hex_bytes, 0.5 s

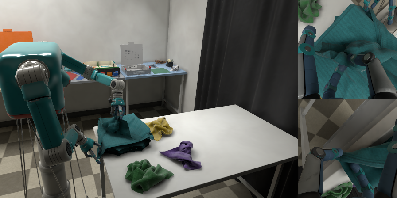R -281 809 1068, 53 82 22, 76 -57 30, 24, tips 0 -21 122, 94 0 110, 0 17 121, -95 0 110. L -173 648 1217, 5 88 -47, -93 -12 -33, 0, tips 0 8 121, 75 0 122, 0 -6 119, -75 0 122. Base. Camera 1615, 1 39 92, 100 -3 0

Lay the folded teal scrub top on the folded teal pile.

800800800800800800D938007E981280F8007F380082781E7F08007F0800800800800800800FFF800800800800800800800800800800800800800800800
